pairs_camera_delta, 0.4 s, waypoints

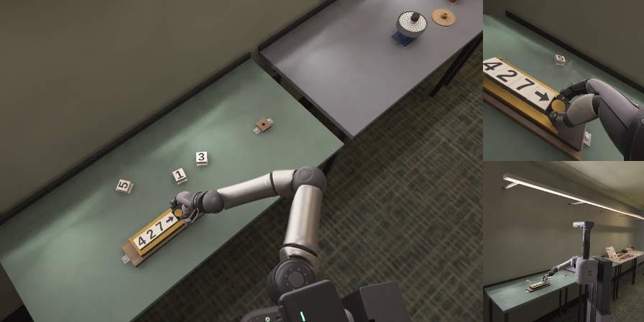R -211 173 1314, -33 65 69, -65 -69 33, 23, tips 12 21 105, 20 57 105, 5 57 105, -8 34 51. Base. Camera 1311, 0 -44 -90

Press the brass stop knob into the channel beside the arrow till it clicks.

position x=+1 y=-2 z=-4 rotation rx=+0.0 ry=-0.2 rz=+0.1 grip=-2 thumb thumb_x=+0 thumb_y=+0 thumb_z=+0 index index_x=+0 index_y=+0 index_z=+0 middle middle_x=+0 middle_y=+0 middle_z=+0 ring ring_x=+0 ring_y=+0 ring_z=+0 | base forward=+0 left=+0 turn_left=+0.0
